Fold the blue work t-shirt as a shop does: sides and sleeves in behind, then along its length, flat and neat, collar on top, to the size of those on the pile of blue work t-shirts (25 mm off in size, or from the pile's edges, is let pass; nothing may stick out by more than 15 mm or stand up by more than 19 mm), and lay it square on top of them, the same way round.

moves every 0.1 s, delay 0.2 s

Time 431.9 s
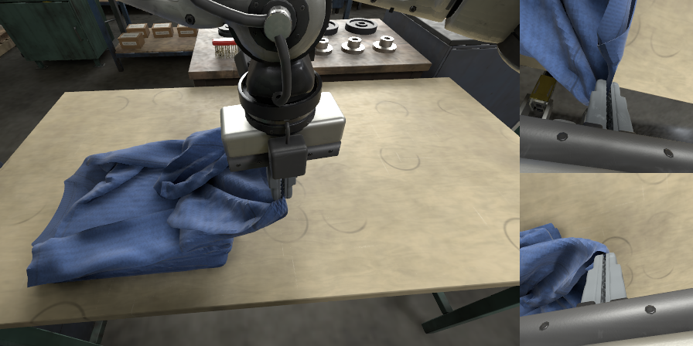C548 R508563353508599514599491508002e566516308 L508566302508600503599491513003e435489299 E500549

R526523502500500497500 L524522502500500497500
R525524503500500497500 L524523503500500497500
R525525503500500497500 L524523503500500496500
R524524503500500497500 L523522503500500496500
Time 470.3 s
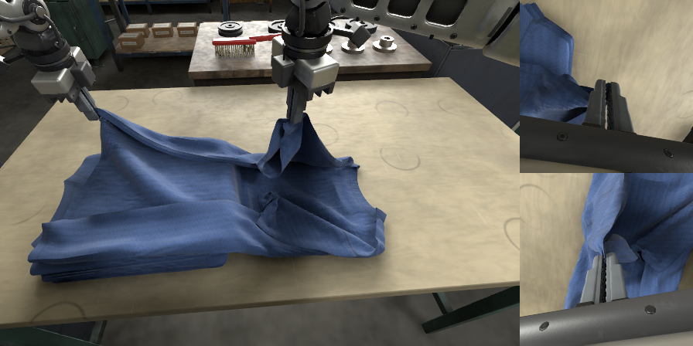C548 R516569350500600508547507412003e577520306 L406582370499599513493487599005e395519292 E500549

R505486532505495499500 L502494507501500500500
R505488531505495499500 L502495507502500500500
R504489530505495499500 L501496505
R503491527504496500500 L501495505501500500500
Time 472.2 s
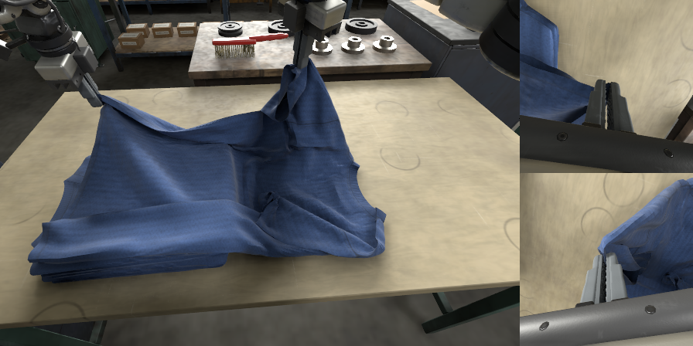C548 R520558379499598521561517422003e561515309 L408578375499599517493483598005e398518295 E500549

R504498481499500500500 L499497490503500500500
R504499478498500500500 L499498488504500500500
R503500475 L500499486504500500500
R503499472498500500500 L500499485504500500500
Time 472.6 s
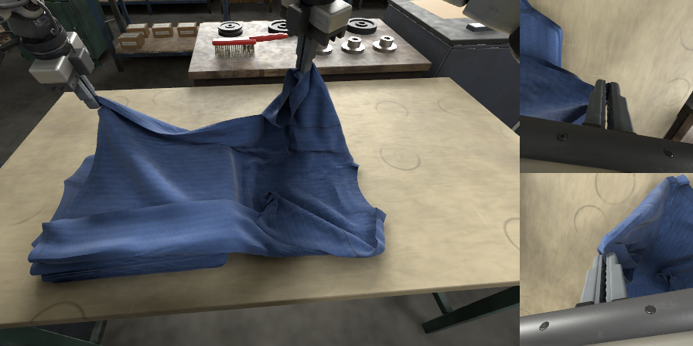C548 R521557372500598520561516422003e567515308 L408577372499598521493479598005e394517291 E500549

R504499470e522496493 L500500484504500500500
R503501469498500500500e520496493 L500500483505500500500
R502508467 L500502482505500500500
R502514466498499500500 L499505482505500500500
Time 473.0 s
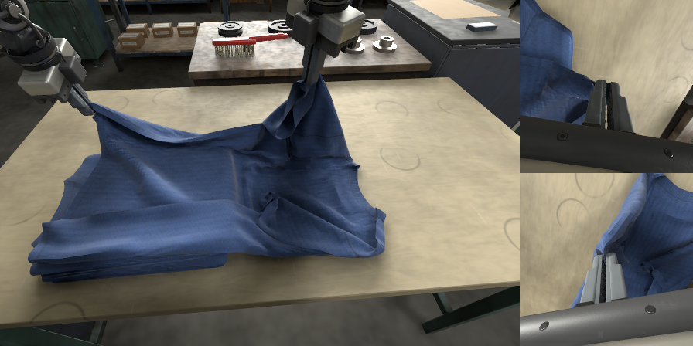C548 R523557360499598518560515422003e577514305 L408577365499596527493473596005e387516283 E500549

R503521465 L500507482506500500500
R502525466498500500500 L500508482506500500500
R502527468497500500500 L500508483506500500500
R501527470 L500509484505500501500
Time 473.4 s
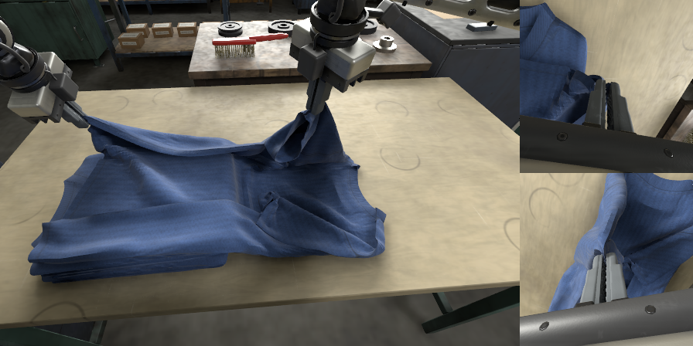C548 R524564345499599516561513422003e586516302 L408579357499593536493464593005e380518274 E500549

R501526473498500500500 L501509485504500501500
R501525476 L501509486504500500500
R500524478499500500500 L500509487504500500500
R499524480498500500500 L499508489504500500500
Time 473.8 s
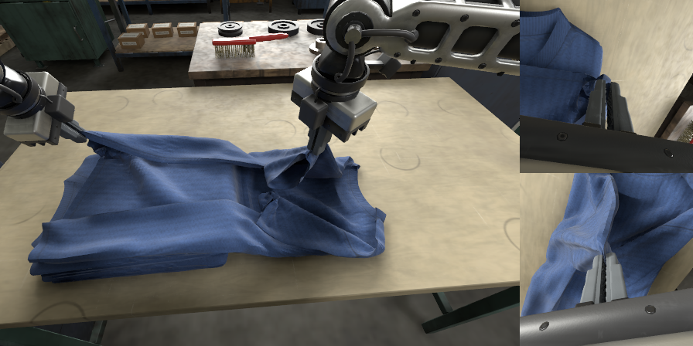C548 R524576332499599513561511421003e592522300 L408583350498590543493457590005e375521265 E500549

R500522483 L499508491503500500500
R500520486 L500508492503500500500
R500518488499499500500 L501507493
R500515491 L501505494502500500500
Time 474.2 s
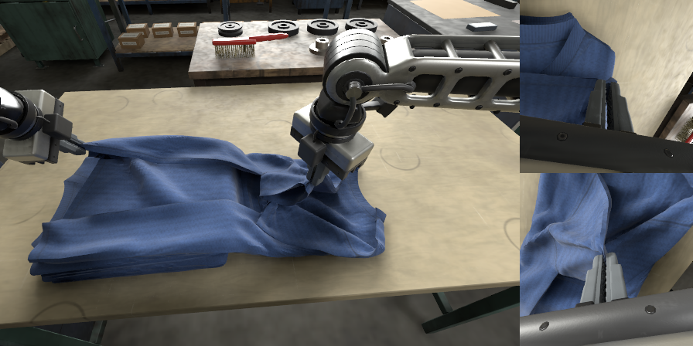C548 R524586323499599511560509421003e594527299 L408586346498588548493452588005e373524259 E500549

R500508495 L500503497
hold
R500500500
hold
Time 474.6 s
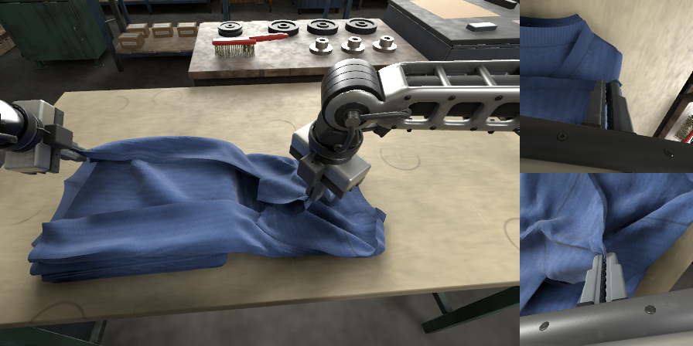C548 R524591320499599510561509421003e595530299 L408588344498587550493450586005e372525256 E500549

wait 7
R499505499 L499502497501500500500
R499511497e498501501 L499505494
R500516496 L498508492502500500500
R500517496 L498509491503500500500
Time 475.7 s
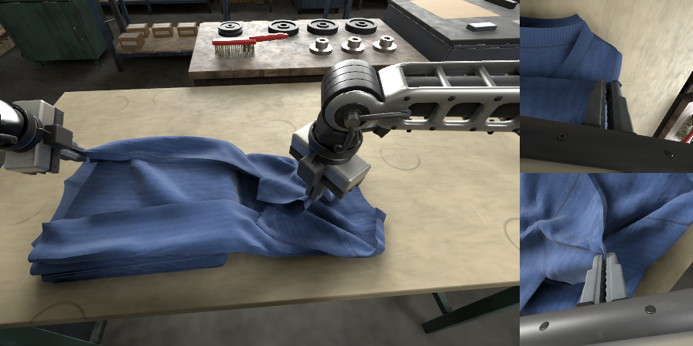C548 R524592320499599510561509421003e594530299 L408588343498586551493449586005e371525256 E500549

R500519495 L499509491503500500500
R500518495 L499508491503500500500
R500516496 L498508492502500500500
R500512497500501500510 L499506494502500500503
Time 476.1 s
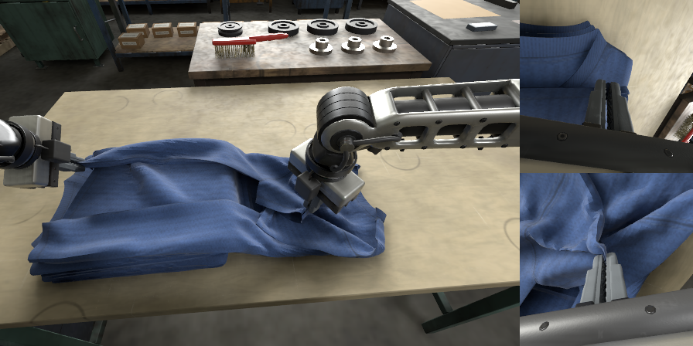C548 R524600318499599510561509421003e594533299 L407592340498584554493446584005e370527251 E500549

R500507498500501500505 L500503497
R500502499500500500500 L500501499500500500505
R500500500500499500507 L499500501
R500500500500500500514 L499499502500500500506
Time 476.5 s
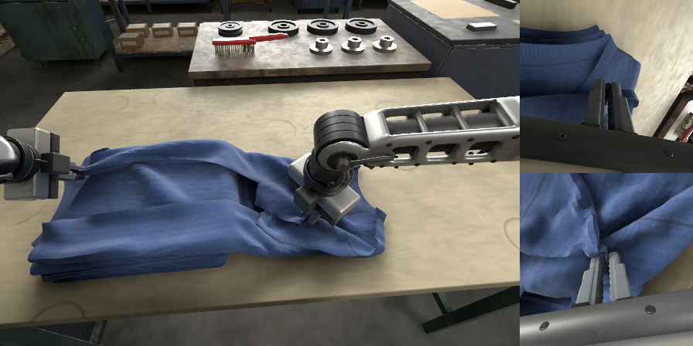C548 R524605317499599510560509421006e594536299 L407595337498583556493444582006e370529248 E500549

L500498503
R500500500500500500507 L500498503500500500505
L500498502
L500498502
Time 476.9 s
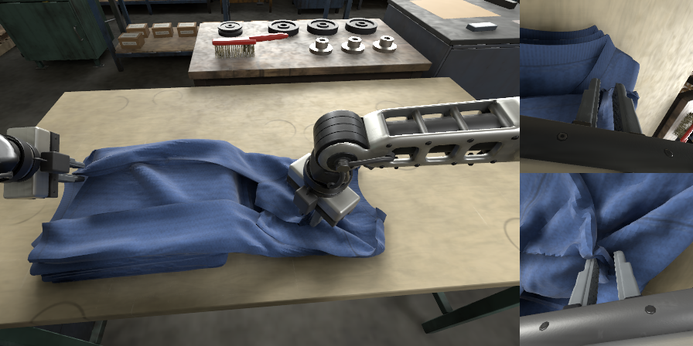C548 R524605317499599510561509421020e594536299 L406594338498583556493444582017e370528249 E500549

hold
hold
hold
R501497499 L499498496
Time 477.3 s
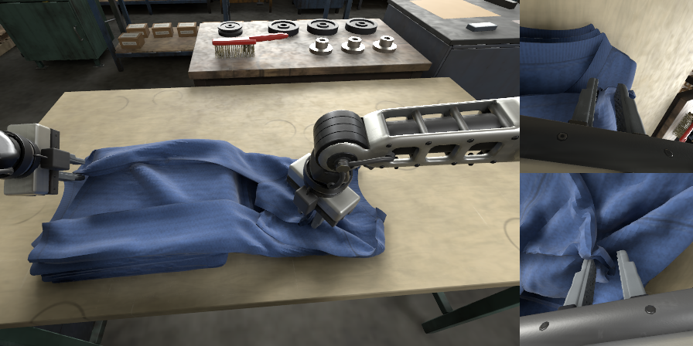C548 R524605317499599510561509421027e594536298 L406594339498583556493444583022e370528249 E500549

R501493497 L499496491
R500489497 L499493488
R500486497 L499491487
R500483498 L499489488499500500500
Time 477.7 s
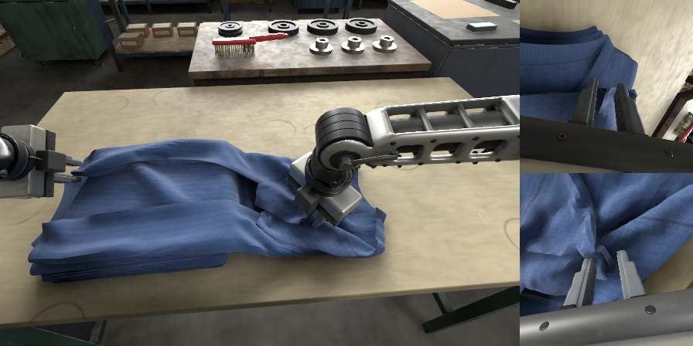C548 R524603316499599510561509421027e594535298 L406592336498583556493444583022e370529247 E500549

R501480500500498500494 L501488489498500500500
R504477503500495499500 L503486491495500500500
R507474507500492499494 L505483493492500500500
R512472512500490499500 L509482495491500500500
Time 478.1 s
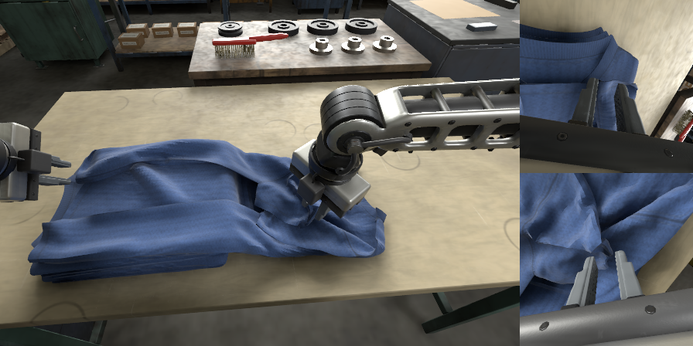C548 R524595316499599511562509422021e595532298 L406587331498584554493446584022e369529241 E500549

R517471516500490499496 L511482496491500499500
R519471518500491499500e510482491 L512481497491500499500
R519473519500492499500 L513482498492500500500e504487517
R517477518500493499500 L512485500494500500500
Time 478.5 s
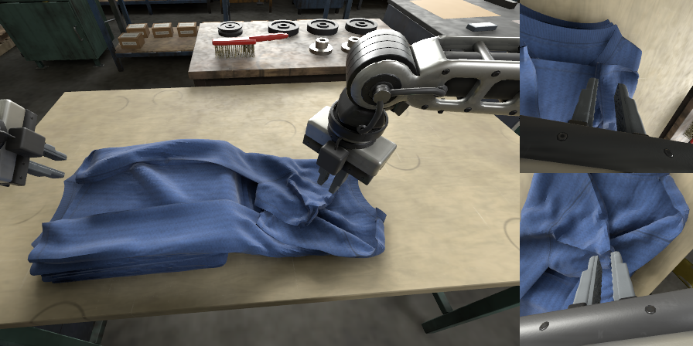C548 R530582321499599510573508432013e599526295 L410579328499590543493457590022e369527245 E500549

R514481514500495499500 L510487501495500500500
R508489508 L505493500
R503496503500499500503 L501498500
R500500500500500500500
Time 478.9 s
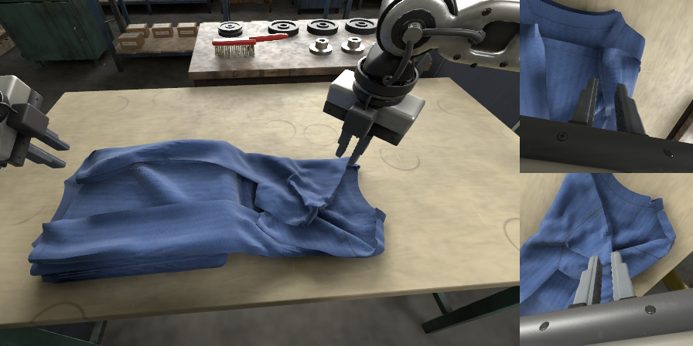C548 R537573328499599510579507439013e603521292 L415573328498594534493466594022e371523252 E500549

R500500500500500500495
hold
hold
hold
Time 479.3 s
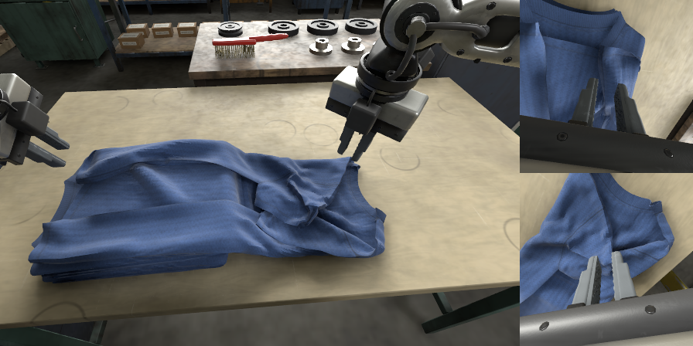C548 R538573328499599510580507440011e603520292 L415573328498594534493466594022e371523253 E500549

R497501502500499500500 L501500503500503501500
R495502505500498499503 L501500506499506502500
R494503506500497499500 L501500507499507502500
R494503506500496500503 L501500508499508502503
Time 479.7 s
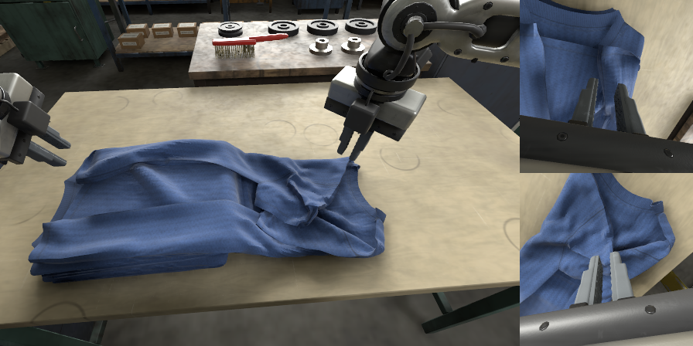C548 R537573329499599510580507441011e603520292 L415573329498594534496466594022e371522253 E500549

R493503508501495500500 L502500508499510503500
R492504509501494499500 L502501509498511504500
R492505509500494499500 L502501510498512504500
R491505509500494499506 L502501511498512503503
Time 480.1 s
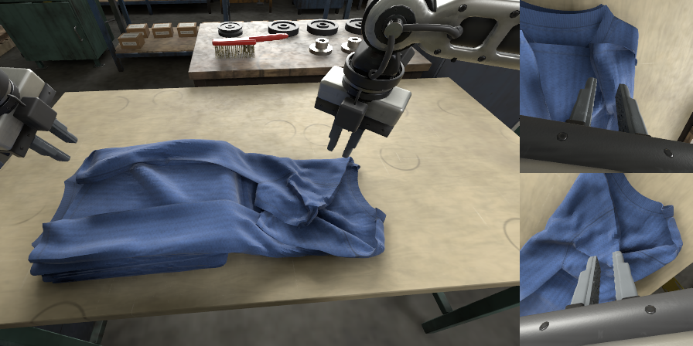C548 R534574332499599511584506446017e600521295 L416573332499595532510468594025e372521257 E500549

R490505509501494499500 L502501511498513504500
R490506510501493500503 L503502511498514504500
R490507511500493500500 L503502511498515504500
R490507512500493499503 L503502511499515504503
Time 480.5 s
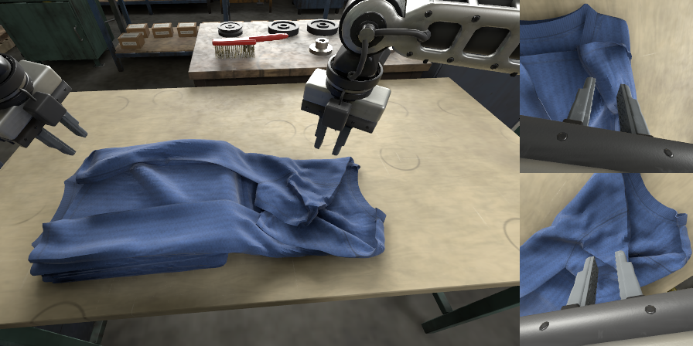C548 R530577336500599511589505454026e595522298 L417574337500596529530472591028e374519262 E500549

R489507512501493499500 L503502512499515505500
R489508511501492499504 L503502512498516505500
R490509511501492499500 L503502511498516505500e508493513
R490509511501492500500 L503503511498516505504
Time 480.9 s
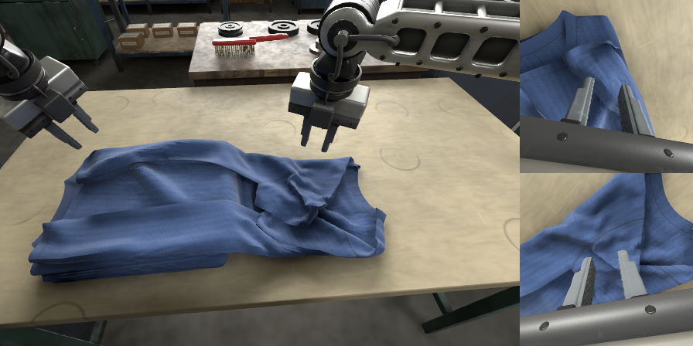C548 R525580341500599512593504465033e590523301 L418575342499596527553478582031e377518268 E500549

R489509511500492500500 L503503510498516504500
R489510511500492499505 L503504510498517504503
R490511511501493499500 L503506510498517504500
R491511511501493499500 L504506509498516503500
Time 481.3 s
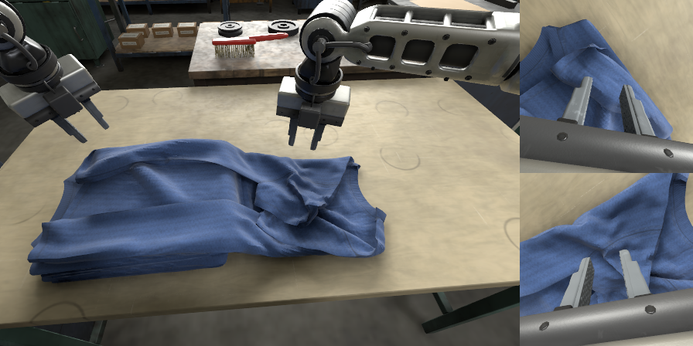C548 R520584346499599512597503477038e584525304 L419575347499597524573484567038e380516273 E500549

R491511510501493499500 L503507508499516503500
R491511510501493499504 L503508508499516503504
R492511509501494499500 L503507508499515503500
R492511508500494499500 L503507507499514503500
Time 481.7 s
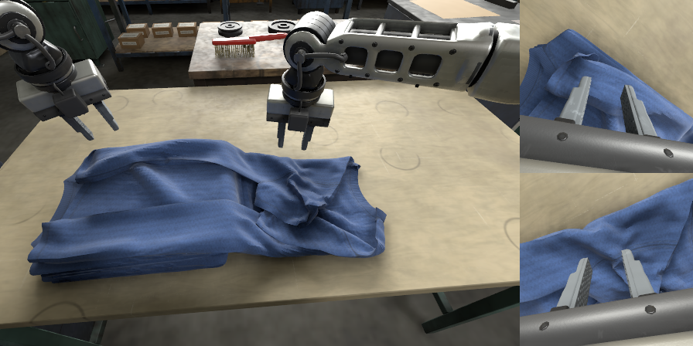C548 R516589351500599513599502487042e579528306 L421579351500598521588490546042e383516278 E500549

R493510508500494500500 L502508506499512503500
R493510507501494500503 L502508505499511502503
R494509507501495499500 L503507505498511502500
R495508506500496499500 L502506505499510502500
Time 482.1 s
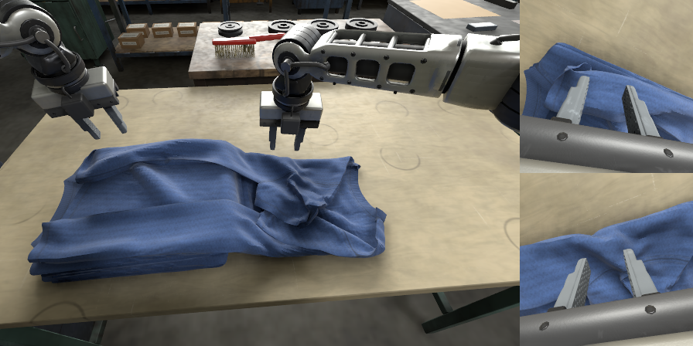C548 R513593355499599513600501497045e574530308 L422582354499598519596495528045e386517282 E500549

R496507505500497500500 L502506503499509502500
R496507504500497500500 L501506502499507502500
R498509503 L501507501500504501500
R499512501 L500511500
